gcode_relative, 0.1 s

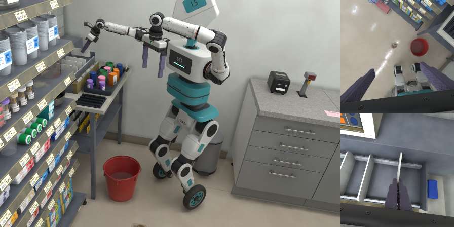R 394 -816 180, 36 -36 -86, -71 -70 0, 3. L 428 107 381, 0 0 -100, 0 -100 0, 128. Base. Camera 1307 1252 952, -59 -64 -49, -78 62 12

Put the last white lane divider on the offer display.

T1 G91 G1 X-0.4 Y0.2 Z-2.6 A0.2 B0.1 C0.0 S0.0
